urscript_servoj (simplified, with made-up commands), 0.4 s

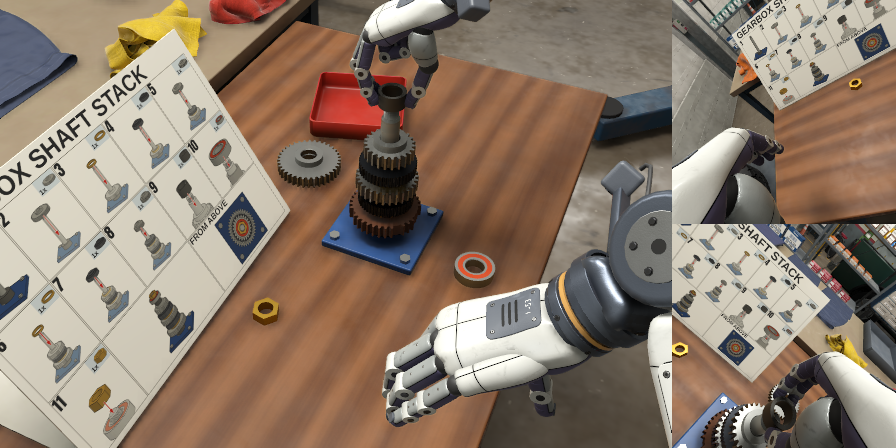R joints 96 48 -79 93 -115 82 -128, 648 -256 963, 0 0 -100, 99 -14 0, 26, tips 15 27 124, 24 68 125, 6 67 124, -10 43 56, -22 42 51. L joints 75 36 -58 115 52 -102 64, 543 121 929, 0 0 -100, -100 0 0, 96, tips 15 12 123, 21 -106 124, 4 -106 125, -13 -107 122, -28 -104 102. Torso joints 547. Base. Camera 600 469 1435, 11 -72 -69, -99 -16 0
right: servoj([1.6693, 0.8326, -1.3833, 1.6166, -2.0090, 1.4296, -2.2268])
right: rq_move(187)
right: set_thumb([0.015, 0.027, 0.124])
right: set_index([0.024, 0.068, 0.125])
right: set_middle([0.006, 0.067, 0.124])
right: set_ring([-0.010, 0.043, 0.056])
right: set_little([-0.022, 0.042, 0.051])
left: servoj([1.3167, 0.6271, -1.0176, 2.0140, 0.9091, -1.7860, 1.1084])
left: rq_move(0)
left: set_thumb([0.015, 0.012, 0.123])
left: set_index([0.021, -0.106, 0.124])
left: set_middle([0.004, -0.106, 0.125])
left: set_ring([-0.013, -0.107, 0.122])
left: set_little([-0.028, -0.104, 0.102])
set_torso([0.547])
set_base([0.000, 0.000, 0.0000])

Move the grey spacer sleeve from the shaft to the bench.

right: servoj([1.6218, 0.7786, -1.4051, 1.7656, -2.0526, 1.4345, -2.0970])
right: rq_move(226)
right: set_thumb([0.017, 0.046, 0.118])
right: set_index([0.023, 0.059, 0.123])
right: set_middle([0.006, 0.060, 0.122])
right: set_little([-0.021, 0.041, 0.052])
